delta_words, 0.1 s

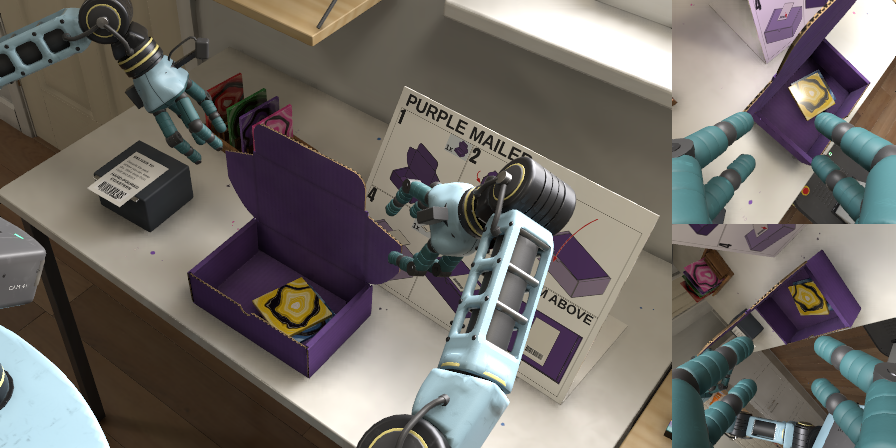R 91 784 776, -51 72 47, 4 57 -82, 43, tips 19 -30 131, 19 30 131, -19 30 131, -19 -30 131. L -186 819 1003, 55 81 -20, 3 -25 -97, 44, tips 19 30 131, 19 -30 131, -19 -31 131, -19 30 131. Base. Camera 1061, 0 70 71, 100 0 0

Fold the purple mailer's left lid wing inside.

R left 6 up 2 away 32 tipnear 7 cw 13 tipleft 17 open 1t500500500i500501501m500500501r500499501 L left 1 down 3 away 29 tipaway 5 cw 15 tipright 5 open 1t500500500i500500500m500500500r500501500 B500500500
